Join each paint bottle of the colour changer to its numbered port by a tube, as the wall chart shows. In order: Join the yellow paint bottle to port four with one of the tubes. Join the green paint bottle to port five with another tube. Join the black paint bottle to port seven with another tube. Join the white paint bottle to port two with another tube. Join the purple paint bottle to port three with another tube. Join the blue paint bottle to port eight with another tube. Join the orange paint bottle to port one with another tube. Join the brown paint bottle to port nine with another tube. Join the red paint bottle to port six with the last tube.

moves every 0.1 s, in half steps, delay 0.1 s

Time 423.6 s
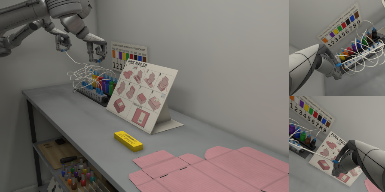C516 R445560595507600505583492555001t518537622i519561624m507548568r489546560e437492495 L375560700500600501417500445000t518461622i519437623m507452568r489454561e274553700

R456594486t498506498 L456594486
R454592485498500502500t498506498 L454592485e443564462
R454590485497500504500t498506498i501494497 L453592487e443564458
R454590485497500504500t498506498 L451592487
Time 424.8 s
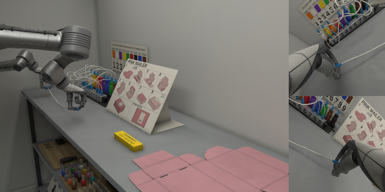C516 R417616587500600500583499555001t518537622i519561624m507548568r489546560e441528509 L347616693500600500417500445000t518461622i519437623m507452568r489454561e237578674

R489540494t498506498 L487540494
R494534497t498506498 L494534497
R496524497t498506498 L498522498
R500510498t497506498 L500508498
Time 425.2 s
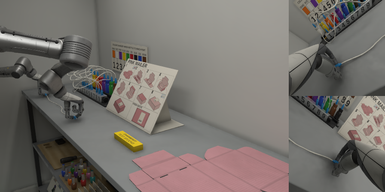C516 R415625587500600500583500555001t518537622i519561624m507548568r489546560e440534510 L345625692500600500417500445000t518461622i519437623m507452568r489454561e236581671

Rt497506498
Rt498507498
Rt498507498
Rt498507498
Rt498507498
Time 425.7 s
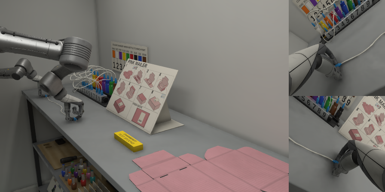C516 R415625587500600500583500555001t517537622i519561623m507548568r489546560e440534510 L345625692500600500417500445000t518461622i519437623m507452568r489454561e236581670

Rt498507498 L502500498
Rt498507498
Rt498507497
Rt498507497
Rt498507498
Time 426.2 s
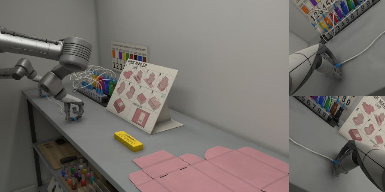C516 R415625587500600500583500555001t518537621i519561623m507548568r489546560e440534510 L345626692500600500417500445000t518461622i519437623m507452568r489454561e236581671

Rt498507498
Rt498507498
Rt498505498i501496498 Lt500495499i500504499r500499500
Rt499502499i500499499 Lt500498500i500502500
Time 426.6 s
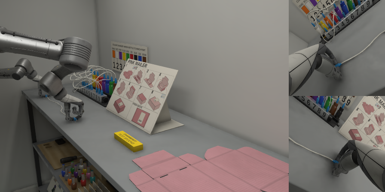C516 R415625587500600500583500555002t518537622i519561623m507548568r489546560e440534510 L345626692500600500417500445000t518461622i519437623m507452568r489454561e236581671

Rt500499500i500501500 Lt500501500i500499500r500501500
Lr500501500
Rt500499500i500501500 Li500499500
Lt500501500i500499500
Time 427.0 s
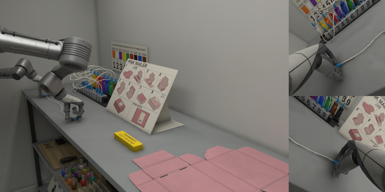C516 R415626587500600500583500555004t517535622i519562623m507548568r489546560e440534510 L345626692500600500417500445002t518462622i519436623m507452568r489455561e236581671

Rt499497500i499504500 Lt500503500i500496500
Rt499495500i499508500m500499504r500499503 Lt499506500i499494500m500501504r500501503
Ri499509500m500498507r500499506 Lt499507500i499493501m500501507r500501506
Rt500498500i499508501m500498508r500499507 Lt499506500i499494501m500502508r500502507
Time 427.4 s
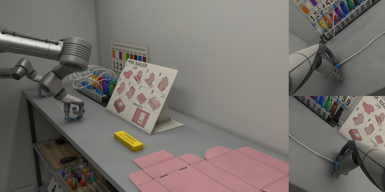C516 R415626587500600500583500555011t516531622i518569623m507547572r489545563e440534510 L345626692500600500417500445009t517467622i518431623m507453572r489456564e236581671

R498496498t500501500m499500507r500499506 L498494498t499504500m499500507r500501506
R498478498m499501505r500499505 L500476498t500500501i499498501m499499506r500500505
R500456498i500499500r500499503 L500458498t500498500i500501500m500499503r500500503
R500440498i500497500r500499502 L506448503t501495499i501505499m500500499r500500499
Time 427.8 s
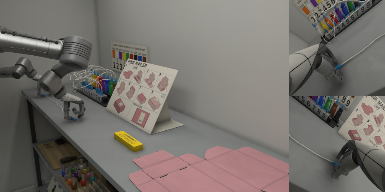C516 R415621587500600500583500555013t517532622i518573624m506547579r489544570e441531509 L346621692500600500417500445013t516470622i518427624m507453580r489456571e236580672

R498434498i500496500m500500501 L511448508t500499500i500503500m500500501r500500501
R498428500 L520450513t500498500i500502500m500500501r500500501
R500424498 L530452518t500501501i500500501
R498418498 L535454523t500501500
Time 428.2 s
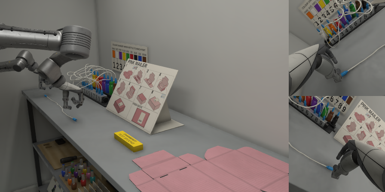C516 R415606587500600500583500555011t517532622i518570624m506547580r489543571e442521508 L350611695500600500417500445009t517467622i518430624m507453580r489457571e241576678

R498422498 L535458521
R498448498 L522472513
L508488503
hold
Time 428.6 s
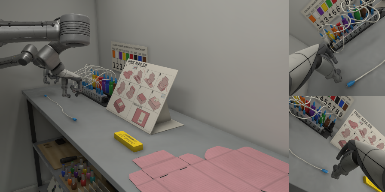C516 R415596587500600500583500555011t517532622i518570624m506547580r489543571e442514506 L355606699500600500417500445011t517468622i518430624m507453580r489457572e246574682

hold
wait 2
R502500498
hold
R500500498
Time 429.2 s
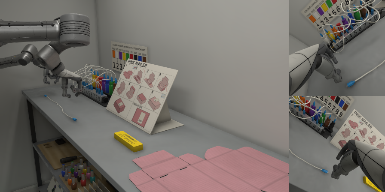C516 R415596587500600500583500555011t517532622i518570624m506547580r489543571e442514506 L355606698500600500417500445011t517468622i518430624m507453580r489457572e247574682

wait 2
L524472473503500494500
L550446446508500489500
L562434432510500485500
L562436432510500485500
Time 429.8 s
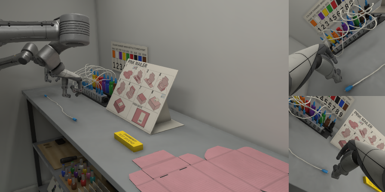C516 R415596587500600500583500555011t517532622i518570624m506547580r489543571e442514506 L360601693504600503417505445011t517468622i518430624m507453580r489457572e252576683

L562436434508500487500
L560436436508500487500
L560438436508502487500e594510503
L557442437508502487500e593506501
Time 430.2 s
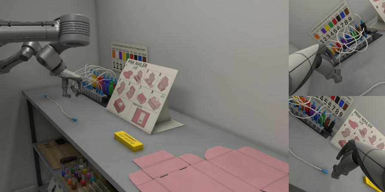C516 R415596587500600500583500555011t517532622i518570624m506547580r489543571e442514506 L375586678515598510418518445011t517468622i518430624m507453580r489457572e274582683

L536462461505500491500
L512484484503500496500
hold
hold
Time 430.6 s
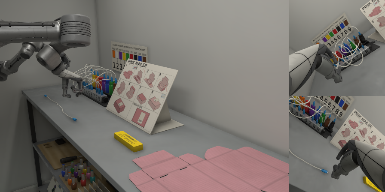C516 R416596587500600500583500555011t517532622i518570624m506547580r489543571e442514506 L382579672520597514419524446011t517468622i518430624m507453580r489457572e282582682

hold
L498500500
L498500500
L496500501
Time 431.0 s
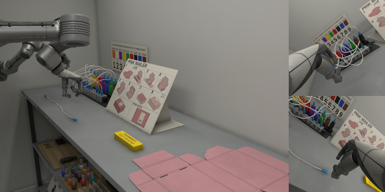C516 R415596587500600500583500555011t517532622i518570624m506547580r489543571e442514506 L382579672520597513419524446011t517468622i518430624m507453580r489457572e281582682

L496500499
hold
hold
hold
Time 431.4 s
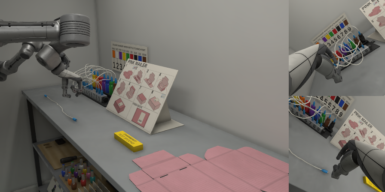C516 R415596587500600500583500555011t517532622i518570624m506547580r489543571e442514506 L382580672520597513419524446011t517468622i518430624m507453580r489457572e281582682

B501498500
B503494501
R500500498 L500498498 B503491502
hold
hold
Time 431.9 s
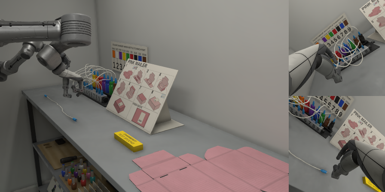C516 R418596586500600500583500555011t517532622i518570624m506547580r489543571e444514505 L383580671520597513419524446011t517468622i518430624m507453580r489457572e283582681

hold
hold
hold
hold
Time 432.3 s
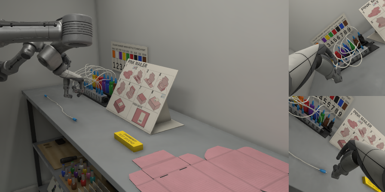C516 R417596586500600500583500555011t517532622i518570624m506547580r489543571e444514505 L383580671521597513419524446011t517468622i518430624m507453580r489457572e283582681

hold
hold
hold
hold
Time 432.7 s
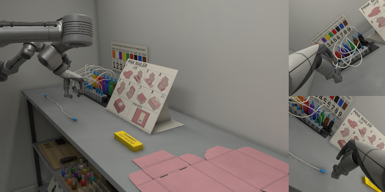C516 R418596585500600500583500555011t517532622i518570624m506547580r489543571e444514505 L383580671520597513419524446011t517468622i518430624m507453580r489457572e283582681

R496514501487500492500 L496502501502500502500
R494530503476500485500 L494504501503500505500
R491536507471500480500 L491506505505498507500
R491536507469500477500 L489506505505498507500
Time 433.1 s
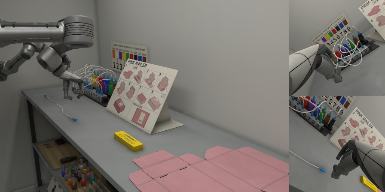C516 R417600585506599489583501555011t517532622i518570624m506547580r489543571e444517517 L383580671518597515419523446011t517468622i518430624m507453580r489457572e283582681

R491536505469500477500 L490506503505500505500
R491536505469500477500 L490508503505500507500
R491536505469500479500e473516603 L485510504507498509500
R492538503469500479500e467508606 L479514507509498511500
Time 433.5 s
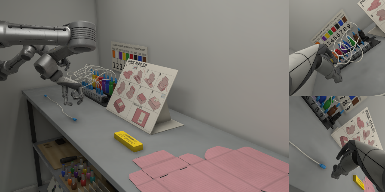C516 R417607586520593470583500555011t517532622i518570624m506547580r489543571e442522532 L381582672514597518418522446011t517468622i518430624m507453580r489457572e282581682

R492536503471500480500e459506605 L466526515512498516500
R492534503473500480500e458504597 L452538524515498520500
R494524503480500485500e466502572 L441546530519496525500
R496514501487498490500e475500547 L432552535520496527500
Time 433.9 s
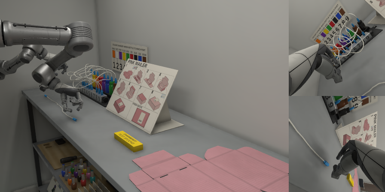C516 R416615586533580450583500555011t517532622i518570624m506547580r489543571e432523557 L372589677501596528417516447011t517468622i518430624m507453580r489457572e275579683

R498506498e486492526 L431554535522496527500
R501500496498500500500e490492515 L431556535522496529500
Re497490506 L432558535520496529500
R498500498 L435564533520496527500
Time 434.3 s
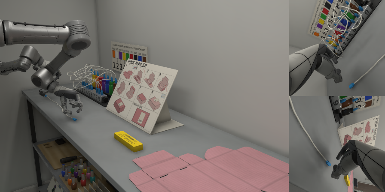C516 R415616586536576446583500555011t517532622i518570624m506547580r489543571e430521561 L356601686481588543416508446011t517468622i518430624m507453580r489457572e264576684

L442574528521496525500
L455576522517496523500
L474550511510498514500
L492518501
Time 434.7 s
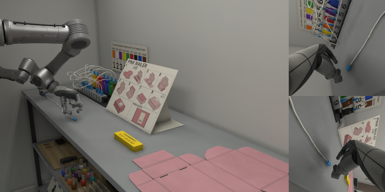C516 R415616586536577446583500555011t517532622i518570624m506547580r489543571e430521561 L346614692466578552417501445011t517468622i518430624m507453580r489457572e259577683

hold
hold
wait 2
L500496498
L501494496
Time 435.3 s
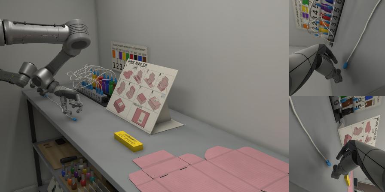C516 R415616586536577446583500555011t517532622i518570624m506547580r489543571e430521561 L344617693465577553417500445011t517468622i518430624m507453580r489457572e259577682

hold
hold
hold
R499508496491496491500e479500531 L500508498511500510500e522504501
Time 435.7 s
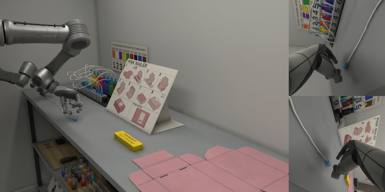C516 R415616586536577446583500555011t517532622i518570624m506547580r489543571e430521561 L345616693465577553417500445011t517468622i518430624m507453580r489457572e259577682

R499516496480490483500e459500563 L501518496522498515500e539514497
R498520498476488481500e445500575 L503522496526498518500
R497522495476488483500e442512569 L502522498526498518500
R497524494476488483500e448524555 L501524496526498518500
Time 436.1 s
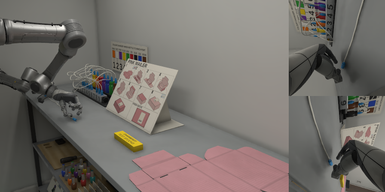C516 R416620586549562439579499562011t517532622i518570624m506547580r489543571e420522575 L345620693456562565417500444011t517468622i518430624m507453580r489457572e267581681

R497528494478488483500e458538539 L501528496524498517500
R499526496486492488500 L501526496515498510500
R498524498 L501522496
L498512498
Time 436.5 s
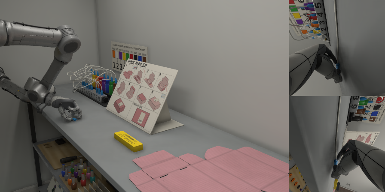C516 R416625585557550435575499566011t517532622i518570624m506547580r489543571e414529581 L345625693450550571418500442010t517468622i518431624m507453580r489457572e271584679

R498508498
R500508498
R500508498500500502500
Ri500497500 Lt500499500i500502500
Rt501504501i501495500 Lt501496500i501505500
hold
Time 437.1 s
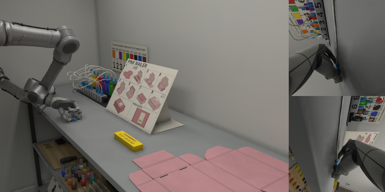C516 R416625585558550436575499566011t517532622i518571624m506547580r489543571e413529581 L345625693451551571418501442011t517468622i518430624m507453580r489457572e271584678

Ri501494499 Lt501495500i501505500
Rt501506500i501493499 L498508498t501495500i501506499
Lt501495500
Rt501506499 Lt501495500i501507499
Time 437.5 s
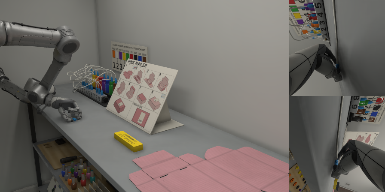C516 R416625585558550436575499566009t517533623i518569625m506547580r489543571e413529581 L345625693451551571418501443007t517465622i518431625m507453580r489457572e271584678

Rt501507499i501493499 Lt500499500i500503499
Rt501513495i502486494m500500499r500500499 L498510498500500502500t501487495i502514493m500500499r500500498
Rt503525489i505476486m500500497r500500497 Lt503475489i505524486m500500496r500500497
R499506496t504531484i507469479m500500496 L498506498t504469485i506528482r500500497
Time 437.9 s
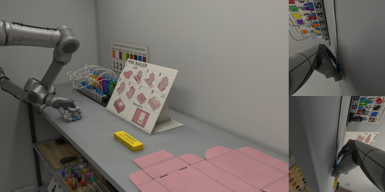C516 R416625585558550436575499566000t518539621i519564623m507547579r489543570e414529581 L345625693450550571418501442001t518463622i519438622m507453579r489457570e271584678

R499494496t502524490i505476486m500500497r500500497 L500494498t503471487i505522486m500500497r500500497
R498480498t503526488i506475484m500500497r500500497 L500480498t503472487m500500497r500500497
R498462498t503524489i505477486m500500497r500500497 L500460498t503474488i505522487m500500497r500500497
R497452495t502519492i504481490m500500497r500500497 L497450495500500500500t502479491i504518490m500500497r500500497
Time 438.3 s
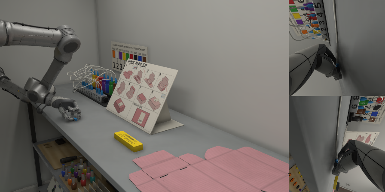C516 R416622585557551436575500566000t518540621i519563623m507547574r489543566e414525581 L345622693450550571418500443000t518461622i519438622m507453574r489456566e271583679

R499466494t501513494i503486493m500500497r500501497 L497466495t501484493i502513493m500500497r500499497
Rt500508497i501491496m500500497r500501497 L498486498t501490496i502508496m500500497r500499497
Rt500507497i501492496m500500497r500501497 Lt500493497i501506497m500500497r500499497
R500500500t500507498i501492497m500501497 Lt500493497m500500497r500499497
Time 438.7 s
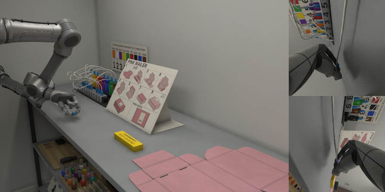C516 R416617585557551436575499566000t518540621i519563623m507547571r489544563e415521580 L344617693451551571418500443000t518461622i519438622m507453571r489456563e271582680

Rt500508498r500501498 Lt500493498m500499498
Rt501508497m500501499r500502499 Lt500492497i501507497r500498499
Lt500491497i501508497m500498499
Rt500507497i501493496m500501499 Lt500491497
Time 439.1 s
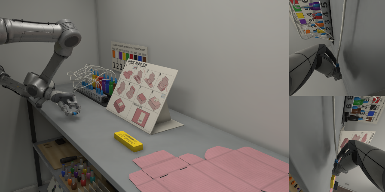C516 R416617585557551436575500566000t518539622i519563623m507548568r489546560e415521580 L344617693450550571418500443000t518462622i519438622m507452568r489454560e271582680

Rt500507498
Rt500507498
Rt500508498 Lt500492497
Lt500492498i501507497
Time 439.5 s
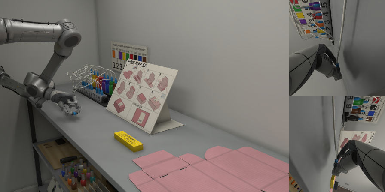C516 R416617585557551436575500566001t518539622i519563623m507549567r489547560e415521580 L345617693450550571418500443001t518462622i519438623m507451567r489453560e271582680

Lt500492498
R498494498 L500494498498500500500t500493498
R499460504509498511500 L506458499487504494500t500493497
R502420512519496523500e526388471 L510418501473506488500t500494497i501506497e490462531
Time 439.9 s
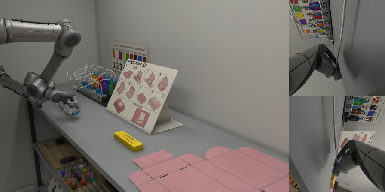C516 R416616585557551436575500566000t518540622i519563623m507549567r489547560e416518579 L345616693451552570418499443001t518462622i519438623m507451567r489453560e270581681

R501402518524494528500t501508497i502492497e530362458 L514400500466508485500t500492497i501507496e489454535
R499404524526494530500t501510496i502490495 L516400498464508485500t501490497i502509496e494458529
R498408530526496530500t501511495i502488494 L519406497464508485500t501487495i503512494
R499414534526496530500t501513495i502487493e543418407 L520410499466508485500t501484494i503514493
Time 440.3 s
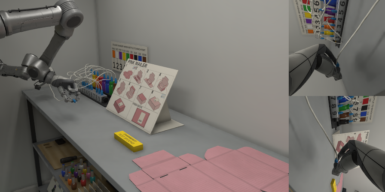C516 R415598591547572449571503570000t518540621i519563623m507549567r489547560e423491568 L348597693461572557414494449001t518462622i519438622m507451567r489453560e268572688

R502418541526496530500t501516494i503484492m500500501e542438403 L526414500466508485500t501483493i502516491
R504424547526496532500t502519492i504482490 L534420503466508485500t501482493
R506432559524494532500t502519492 L550428507464508485500t501483493
R508440574526494530500t502519492 L563438515464508485500t501484494e537470521
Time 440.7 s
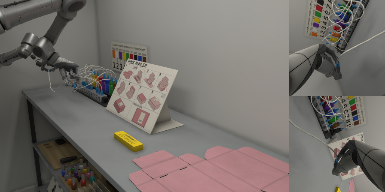C516 R415582601531589465568505573000t518540621i519563623m507549568r489547560e430480549 L355581693472588538411491456000t518461622i525439623m507451567r489453560e272567691

R512450587526494530500t502518492i504482491 L576448519466508485500t502485494i497514492e541456528
R515460595526496530500t502518492 L585458524466508485500t502486495e554466520
R516468601526496528500t502517492i504483491 L595466525466508485500t502486495i498513493e566486507
R516474603524496528500t501517493i503484491 L599474528468508483500t502486495
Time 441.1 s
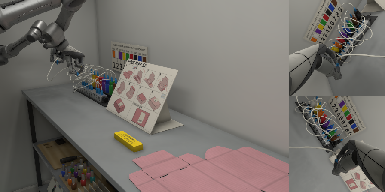C516 R416573621512598482564506576000t518540621i519563623m507549568r489547560e433481543 L373571697483597515407489464000t518461622i520438622m507451567r489453560e283560695

R518480603523494525500t501516493i503484492 L601482528472506484500t502486495i502512494
R518486605523494523500t501516493i503485492 L603488531474506486500t502487495
R518490603523496523500t501515494 L603492529474506486500t502488495i502511494
R518496603523498523500t501515494i503485493 L603496529474506486500i502510495
